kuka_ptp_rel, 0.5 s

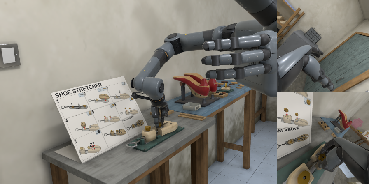R joints 73 58 -91 100 -104 102 -10, 435 -230 65, 1 -1 -100, -35 -94 0, 24, tips 17 28 123, 25 69 124, 6 69 124, -13 42 56. L joints 131 20 108 144 -45 -112 -36, 375 424 430, 88 -48 -5, -48 -88 1, 96, tips 17 13 122, 29 -106 123, 6 -107 125, -18 -107 121. Torso joints 693. Base. Camera 532 894 465, -1 -98 -22, -100 3 -6

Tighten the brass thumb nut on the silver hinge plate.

R: PTP_REL {A1 5.47, A2 6.79, A3 -7.34, A4 17.67, A5 -21.03, A6 -10.75, A7 -27.24}
R: GRIP(20.2)
R: SET_thumb({thumb_x 0.0, thumb_y 2.6, thumb_z 0.8})
R: SET_index({index_x 0.3, index_y 0.9, index_z 0.2})
R: SET_middle({middle_x 0.0, middle_y 1.4, middle_z 0.1})
R: SET_ring({ring_x -0.1, ring_y -2.7, ring_z 10.9})
L: PTP_REL {A1 -0.05, A2 0.04, A3 0.12, A4 -0.13, A5 0.09, A6 0.10, A7 0.04}
